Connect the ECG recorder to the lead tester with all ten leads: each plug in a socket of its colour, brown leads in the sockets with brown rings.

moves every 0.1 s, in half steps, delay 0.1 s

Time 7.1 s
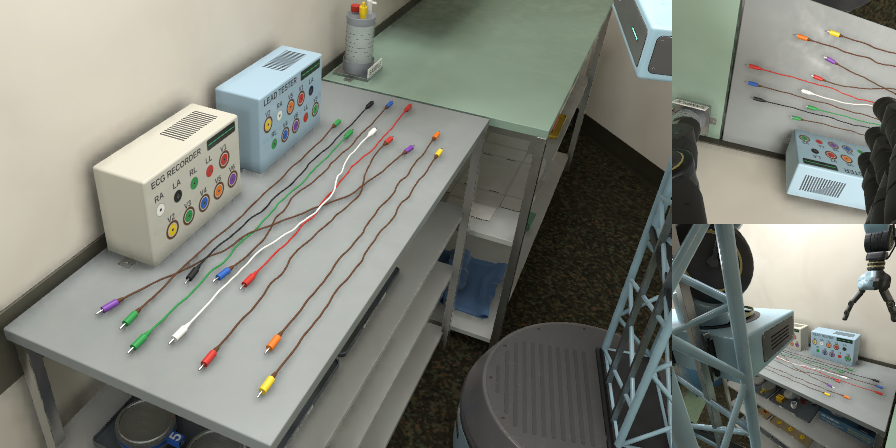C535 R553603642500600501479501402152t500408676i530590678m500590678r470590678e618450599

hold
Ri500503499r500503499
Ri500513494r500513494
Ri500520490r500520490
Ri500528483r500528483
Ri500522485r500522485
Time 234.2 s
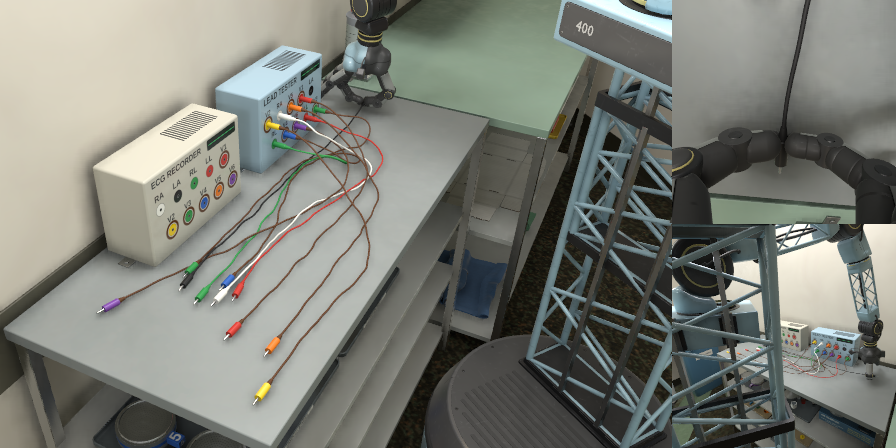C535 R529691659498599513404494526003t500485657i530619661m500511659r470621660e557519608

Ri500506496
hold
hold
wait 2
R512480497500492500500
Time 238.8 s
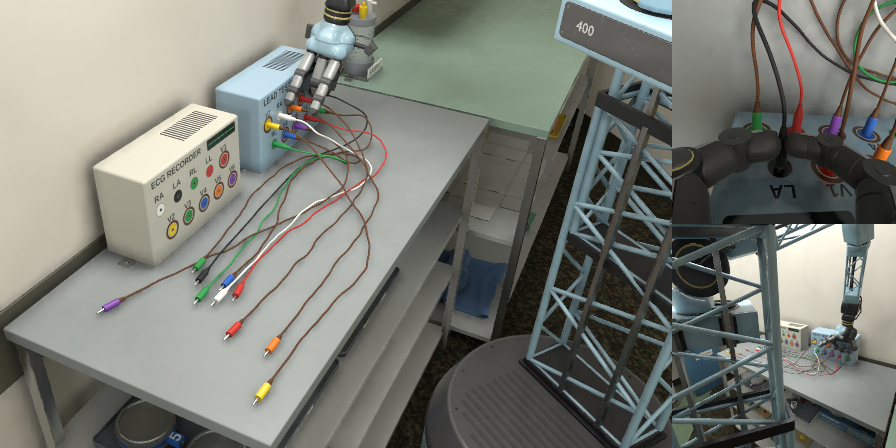C535 R503670625485599495464490407002t500485657i530626655m500511659r470627654e573505615

R477490507503494506500r500498502
R475490507
R477492507501498504500
R481492506r500498502
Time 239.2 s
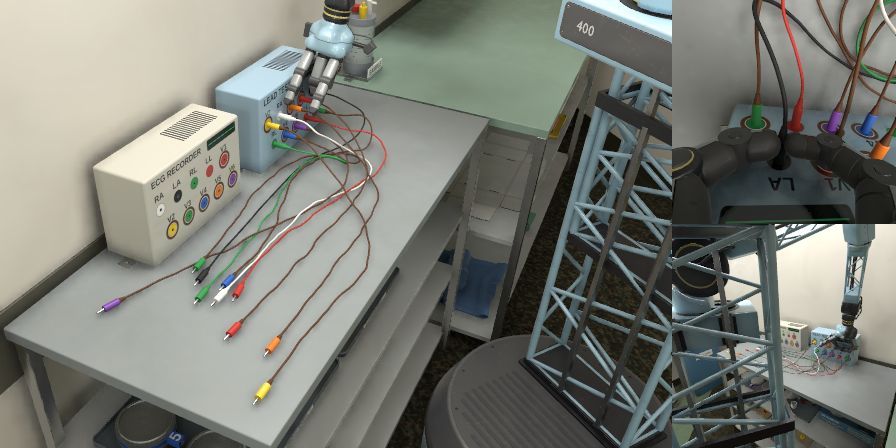C535 R502670625483598495468490406003t500485658i530626655m500511659r470627655e575505616

Rr500498502
Rr500497503
R483492506t500514491m500477485r500498502
R488492503t500505497m500491496r500499501
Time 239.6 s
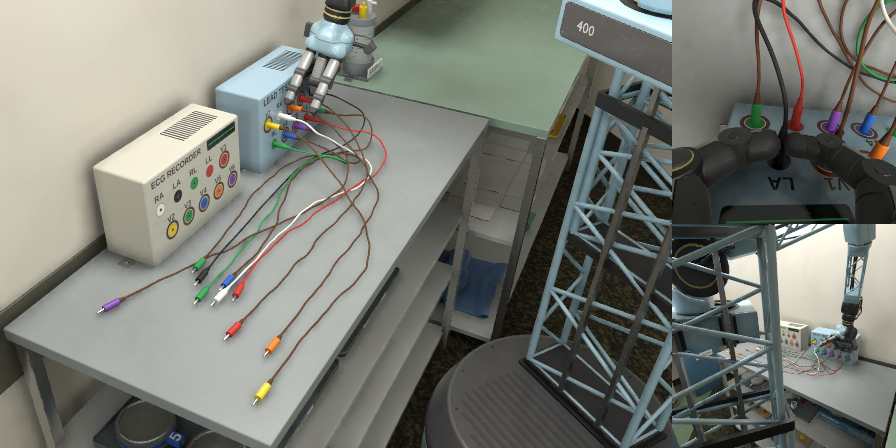C535 R502670625482598495468490406003t500485658i530626655m500510659r470627655e575505616

R494492501t500499500m500499500r500500499
R498492498m500501500r500500499
R502494498t500500499
R502496498t500500499m500501499r500502499
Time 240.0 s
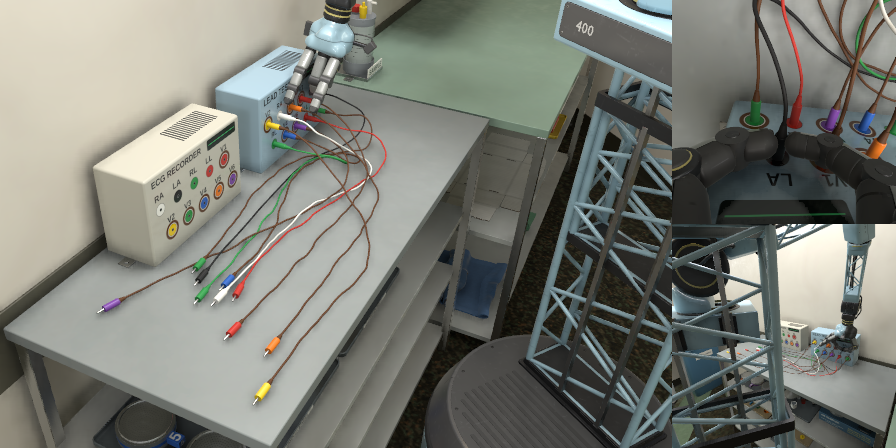C535 R502669625482598496469490405006t500482659i530626655m500511660r470625656e575504615

R504494498t500498499m500503500r500502498
R505488495t500495499m500507500r500501500
R509480493t500495499i500499501r500497503
R505474477t500498500r500501500
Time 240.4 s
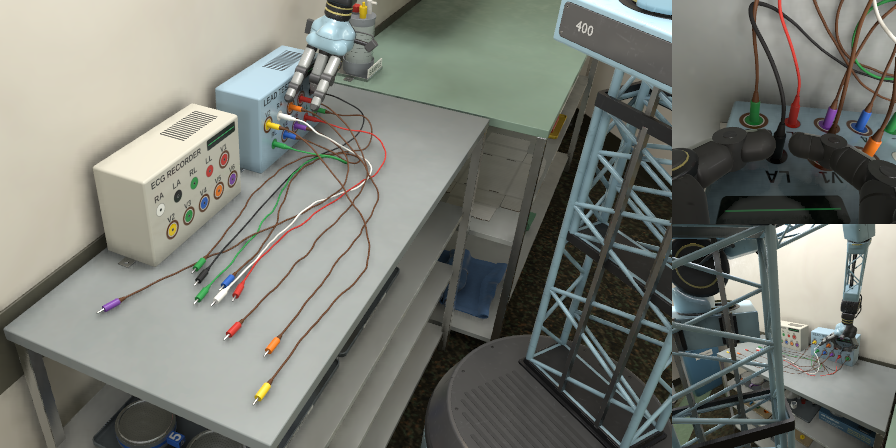C535 R503667624482598496468490406013t500479658i530626655m500515660r470625656e575503615

R499474460r500500499
R485480433t500501500i500499501
R475484414500500502500r500502498
R462490392r500503497
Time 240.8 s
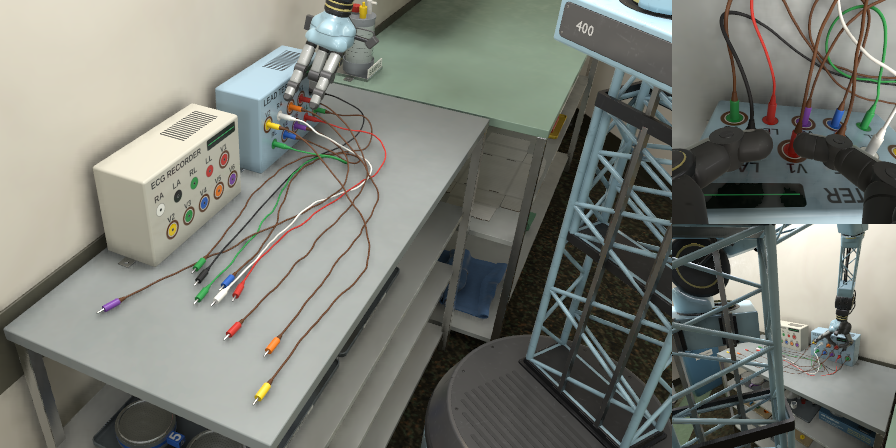C535 R501662615482598496468490406017t500478657i530625656m500518660r470621660e574497610

R456494379500500502500r500503497
R451498371501500504500r500503497
R451502371r500503497
R452504373501500504500r500503497
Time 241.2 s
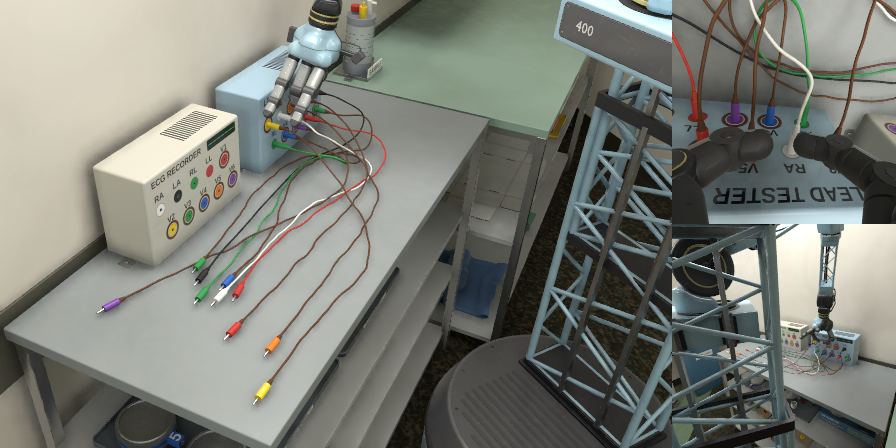C535 R492662590479598496468489406016t500479657i530625657m500518660r470620661e559491594

R452506375501502504500
R452508373499502504500r500503497
R452510373501500504500r500503497
R452512375501500506500r500503497
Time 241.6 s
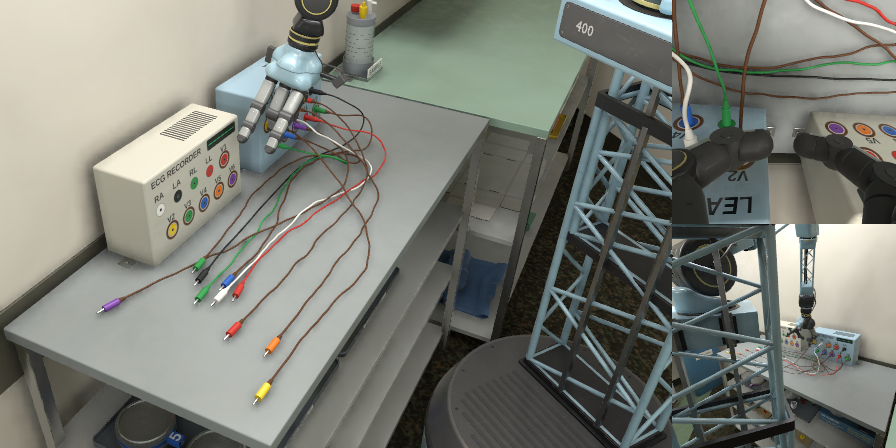C535 R481663562476597496467488406016t500479657i530625657m500518660r470618663e541490567

R452516373501500506500r500507494
R454518375501500506500
R454518375501500506500r500508493
R452518375501500506500r500503497
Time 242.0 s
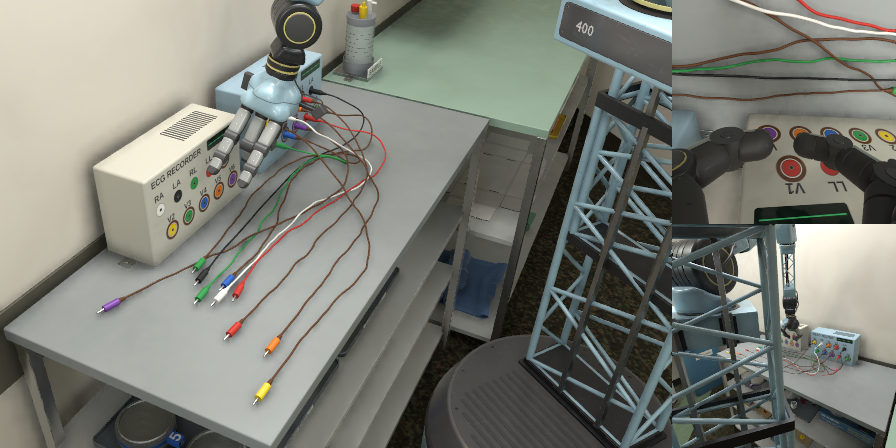C535 R471667536472596496468487406016t500479657i530625657m500518660r470624658e531493542

R452522375501500504500
R454524377501500504500
R454524377501500506500
R457526382501500506500
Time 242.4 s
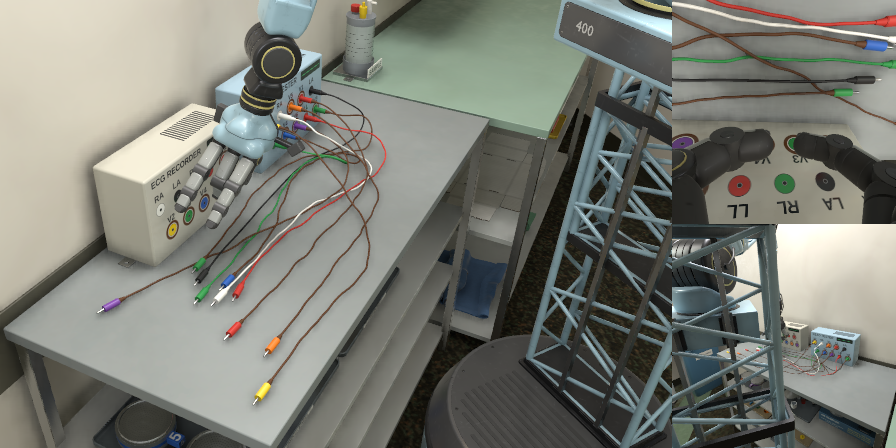C535 R461671511469595496468486406016t500479657i530625657m500518660r470625657e526499518

R460526388
R466524410501500504500
R473518427
R482516450
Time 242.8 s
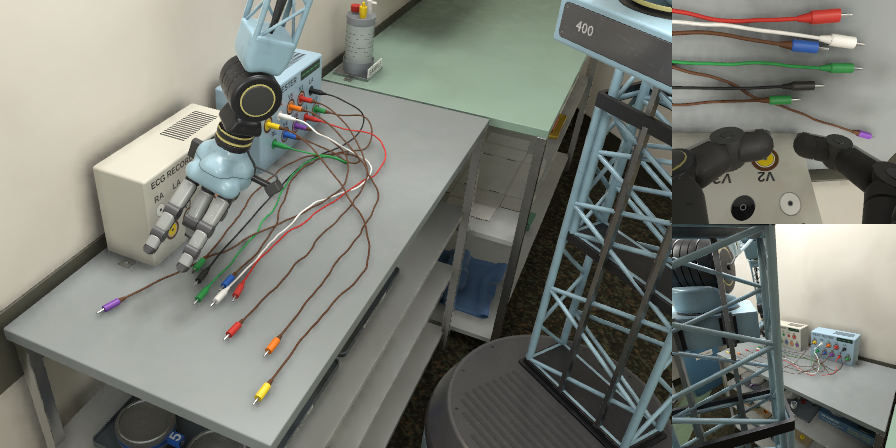C535 R454676493467594496468485406016t500479657i530625657m500518660r470625657e524505503

R486512468
R494508487
R499502494
hold
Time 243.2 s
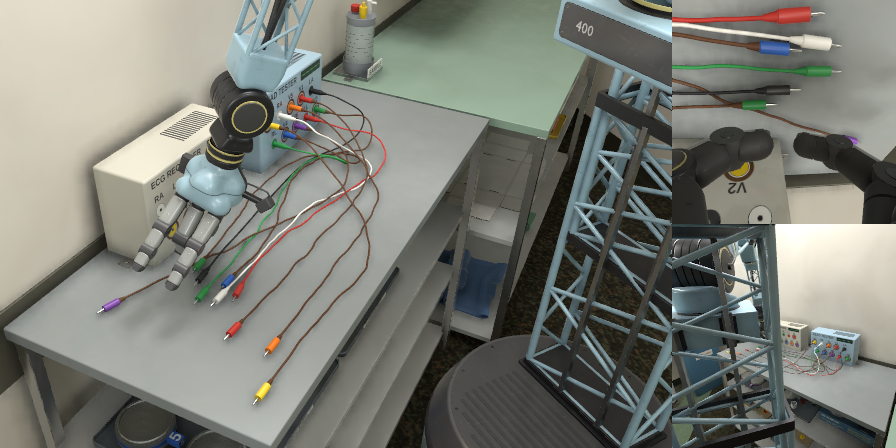C535 R451678487467594496468485406016t500479657i530625657m500518660r470625657e524509496

hold
R495516505
R491532507
R487546510498502502500
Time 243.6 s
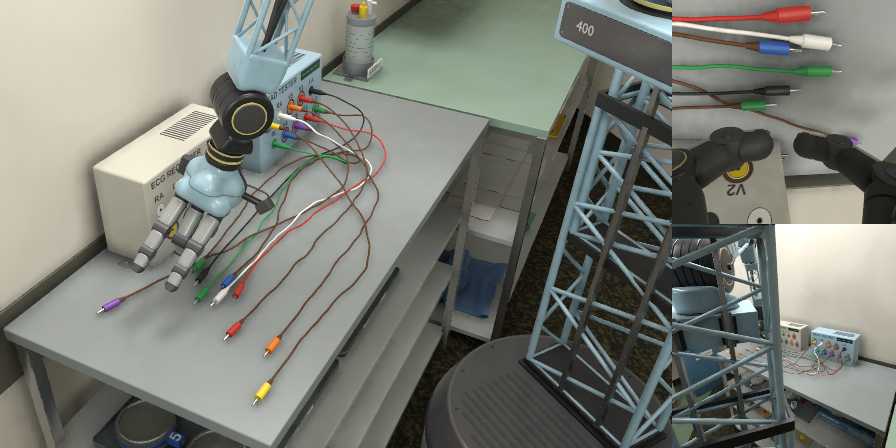C535 R451680487467594496468485406016t500479657i530625657m500518660r470625657e523510496

R487550508
R491546507
R495538505
R498526502
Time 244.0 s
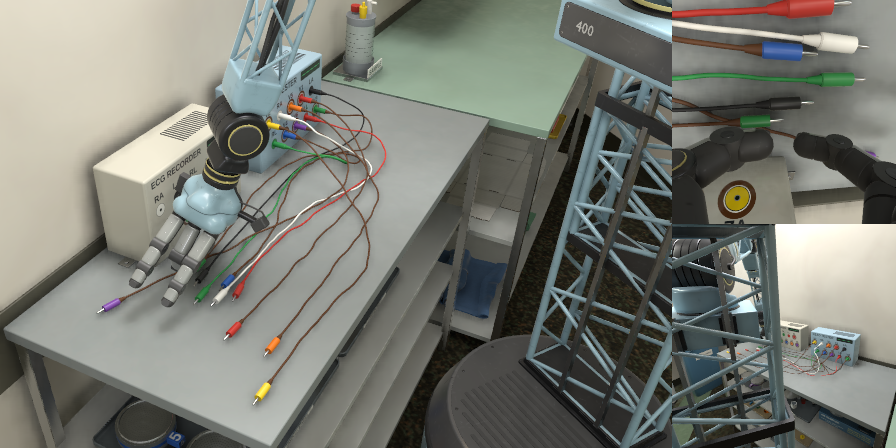C535 R448689488466594496468484407016t500479657i530625657m500518660r470625657e520519498

R500516500
R499508494t500500501
R494506487t500500502
R489506479
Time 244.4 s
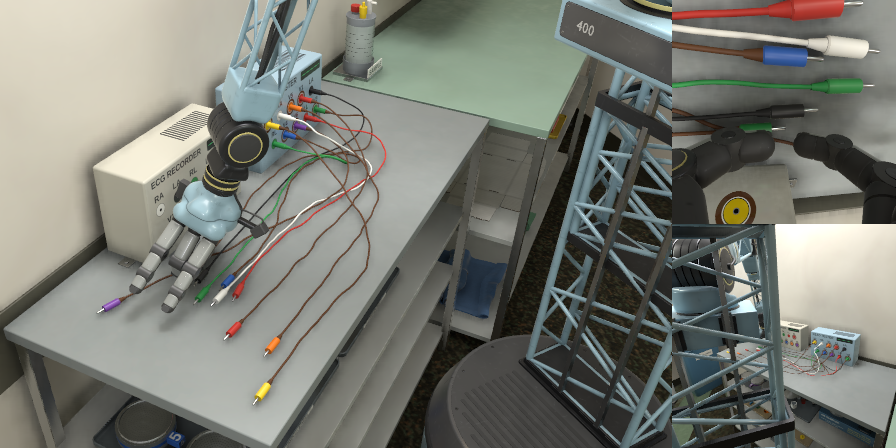C535 R448692488466594496468484407015t500481656i530625657m500518660r470625657e519523496

R484506470t500498503
R477506459
R474506451t500498503
R469506447
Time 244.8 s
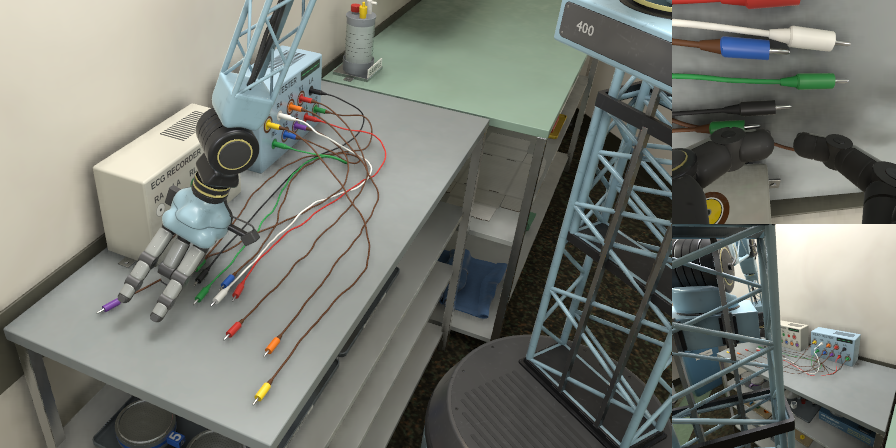C535 R444691482466594496468485407016t500479658i530625657m500518660r470625657e520524493

R467506444
R465502446t500501500
R465498448t500501499
R468498454e506520469
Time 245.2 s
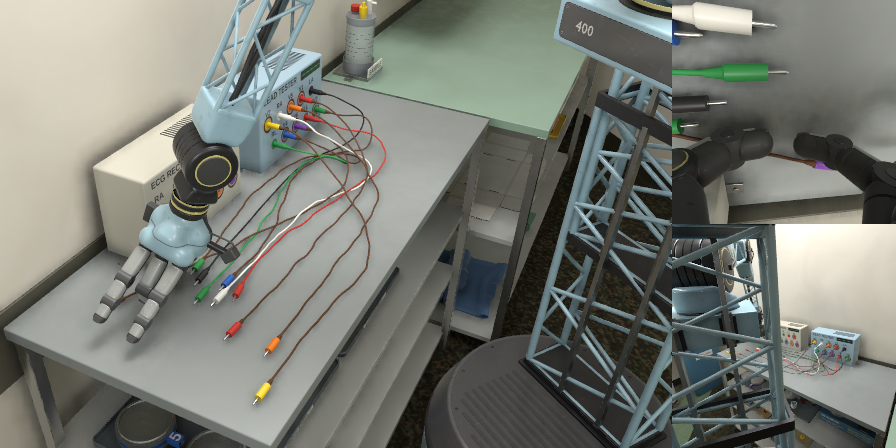C535 R436692470466594496468484407016t500479659i530625657m500518660r470625657e520530486

R473500461t500501499
R480500468
R485498478
R493498489
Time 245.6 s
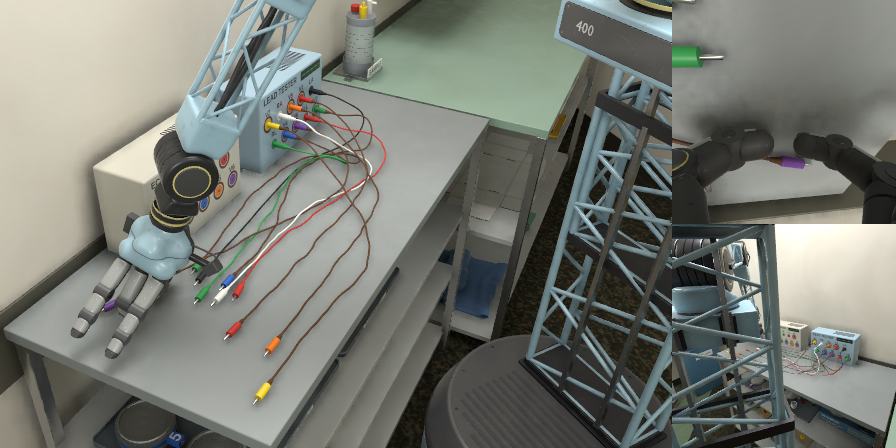C535 R432692463466594496468484407016t500479658i530625657m500518660r470625657e521534482

R498500496
hold
hold
R500486502
R503474506
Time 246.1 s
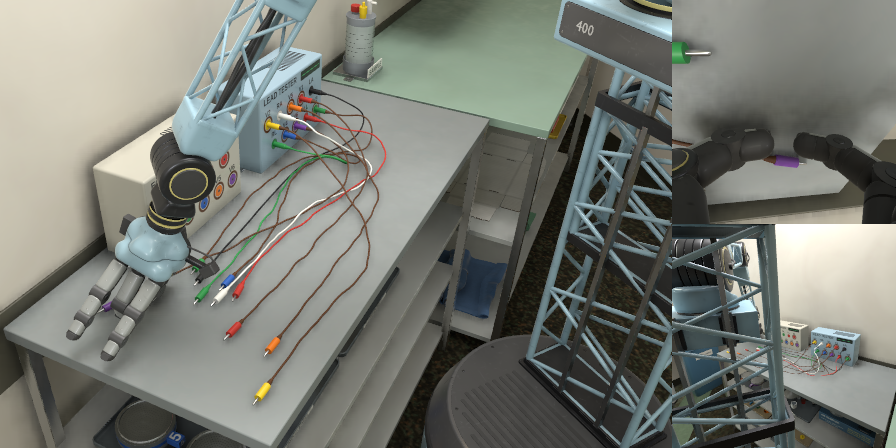C535 R431692462466594496468484407016t500479658i530625657m500518660r470625657e521534481

R512470519
R525478537
R535486556
R541492569
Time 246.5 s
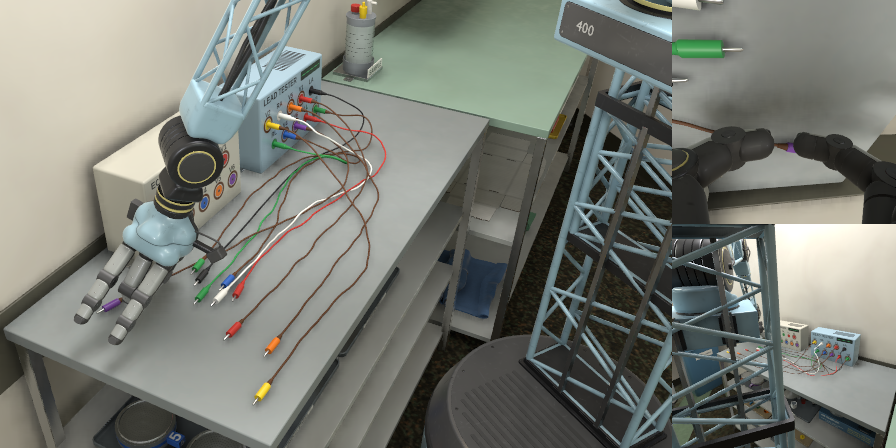C535 R434687467465594496468484407016t500479658i530625657m500518660r470625657e521528484

R548498575
R546500577
R543506569
R535510556
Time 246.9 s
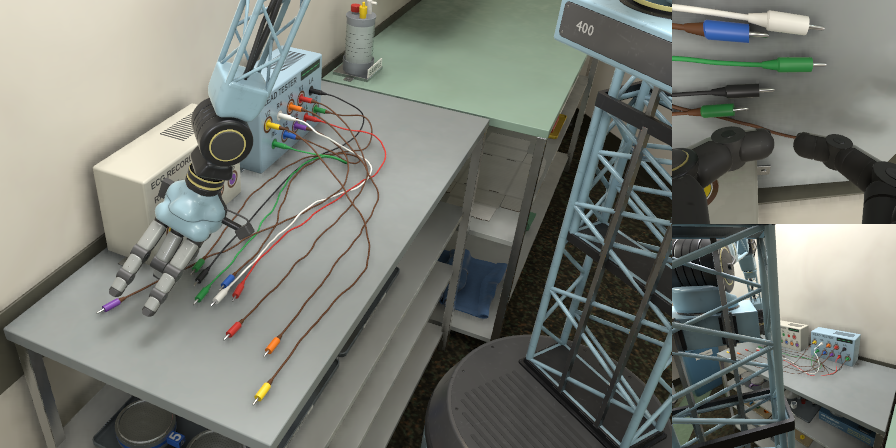C535 R445687484465594496468484407016t500479658i530625657m500518660r470625657e520520495

R525522535
R512530515
R503530506
R498518500
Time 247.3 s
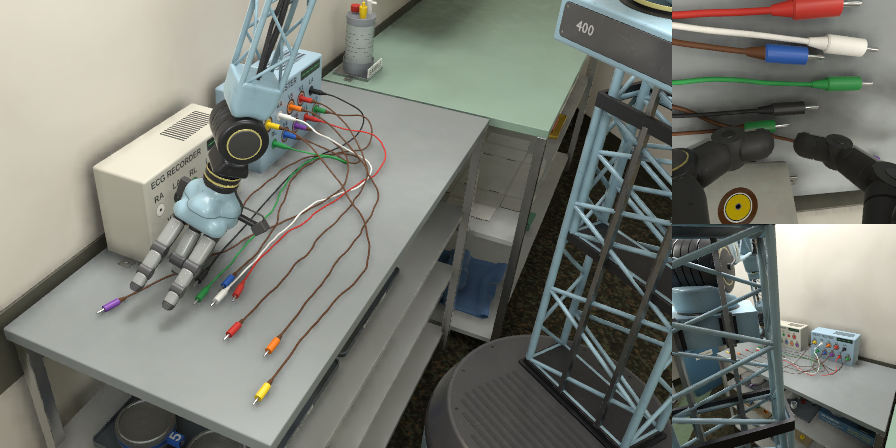C535 R448691489466594496468484407015t500480657i530625657m500518660r470625657e519521498

R500512500t500498501
Rt500497502
R500510500t500496503
Rt500495504
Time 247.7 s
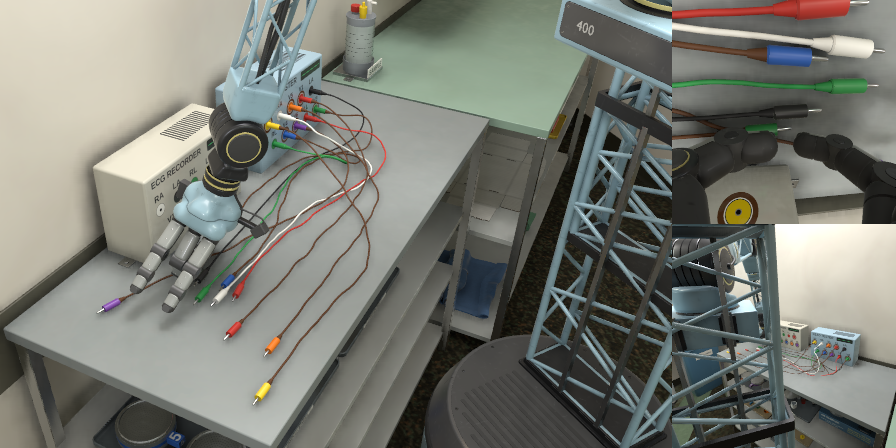C535 R448692489466594496468484407013t500482655i530625657m500518660r470625657e519523498

R500508498t500494505
R497508494t500494506
R494508487t500493506
R489508477t500493506
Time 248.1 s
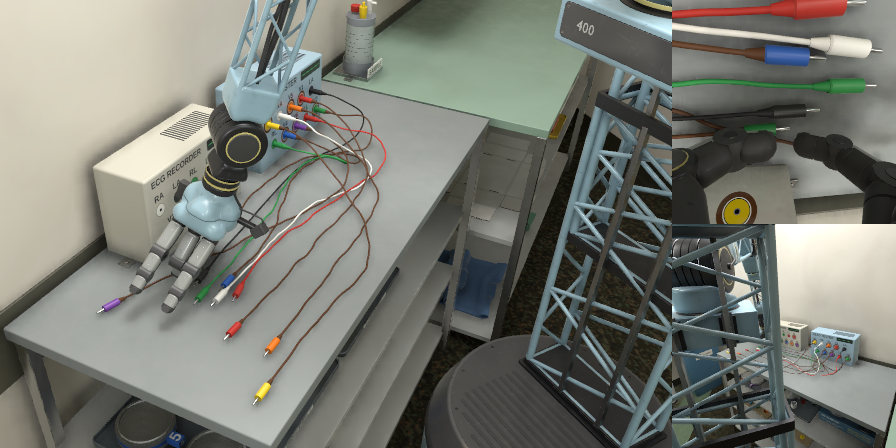C535 R448691488466594496468485407015t500481656i530625657m500518660r470625657e519523497

R484510466t500494506
R476512457
R472512451
R469512447
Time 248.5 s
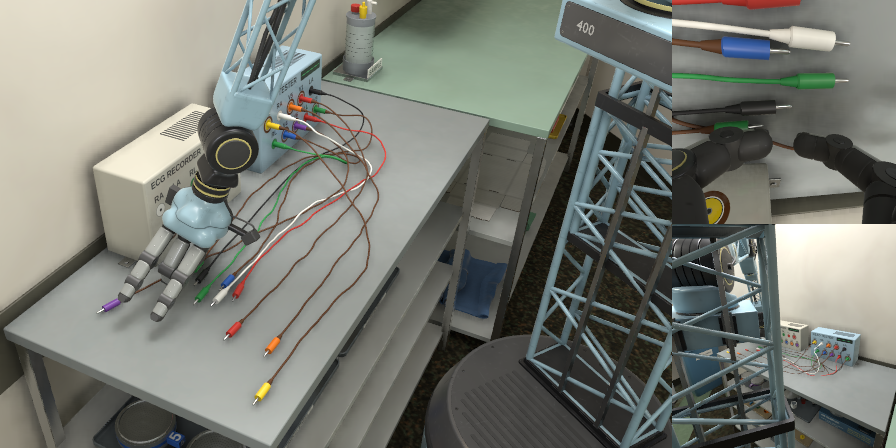C535 R443691481466594497468485407019t500476660i530625657m500518660r470625657e520525491

R469512443
R467510446t500501500
R465500450t500503498
R466500456t500504497
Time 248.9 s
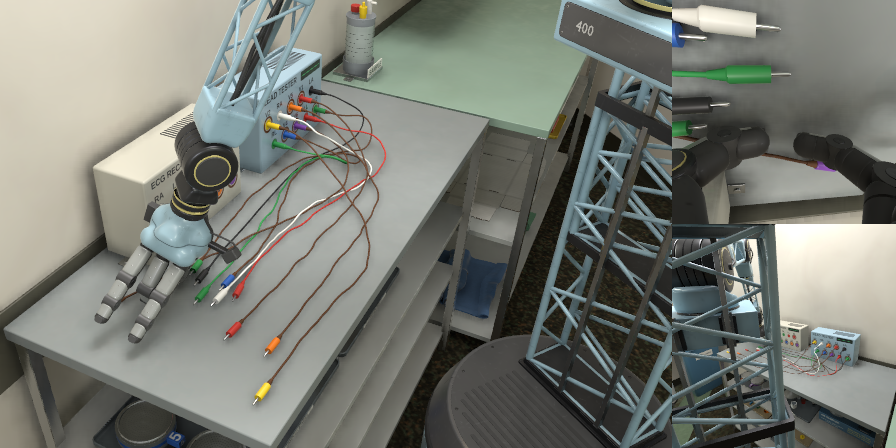C535 R437693470466594496468485407020t500476661i530625657m500518660r470625657e520531485

R473500461
R480500470
R485498478
R491500489
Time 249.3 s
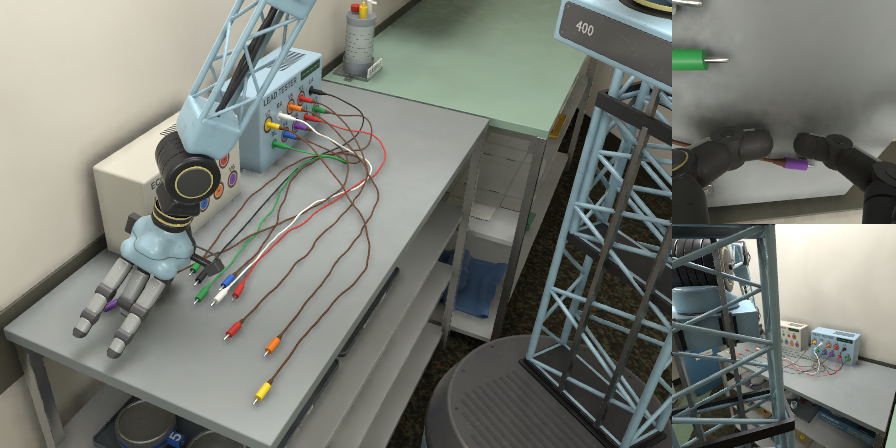C535 R432693464466594496468484407017t500479659i530625657m500518660r470625657e520534483

hold
R500500500
hold
R500496500
R500486502
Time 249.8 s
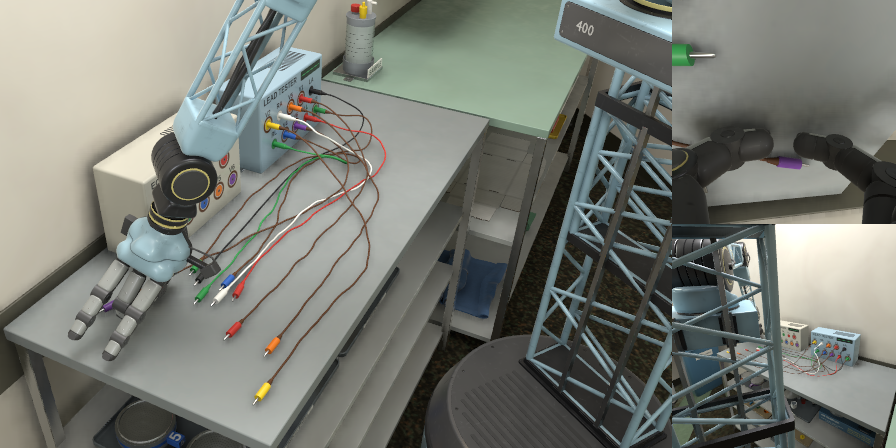C535 R431693463466594496468484407016t500479658i530625657m500518660r470625657e521535482

R503472506
R513470523
R526478543
R536490564
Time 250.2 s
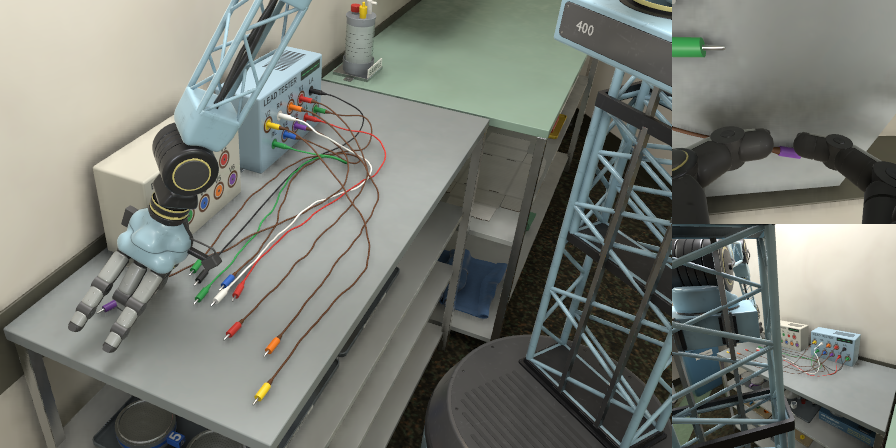C535 R432688465465594496468484407016t500479658i530625657m500518660r470625657e521530483

R542494575
R549498585
R549500585
R544504577
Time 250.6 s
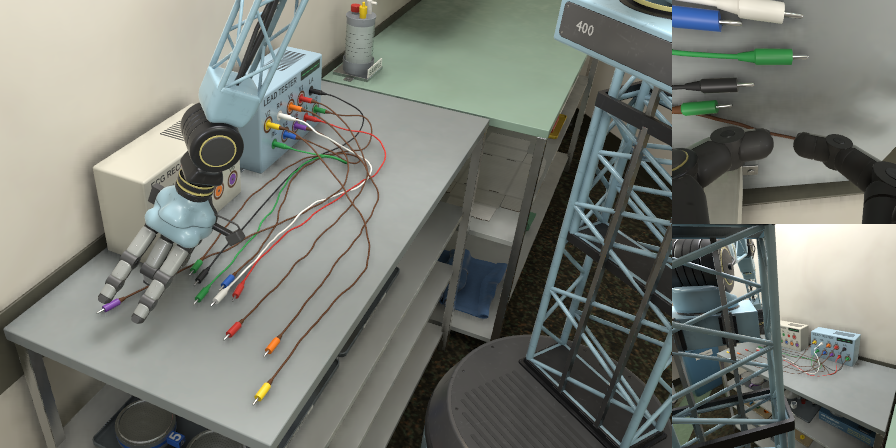C535 R441687479465594496468484407016t500479658i530625657m500518660r470625657e520522492

R536508564
R523520539
R513532521
R505530505
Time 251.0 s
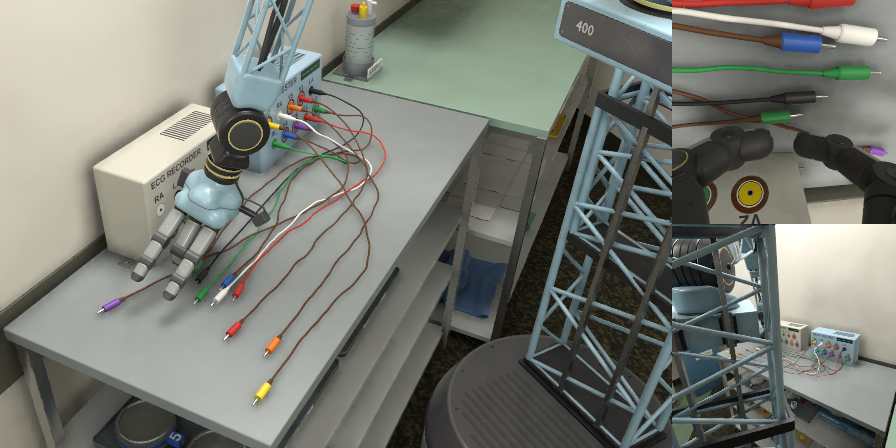C535 R449689492465594496468484407016t500479658i530625657m500518660r470625657e519519501

R500520502
hold
R498512498
Rt500498502i500498501m500496499r500498501
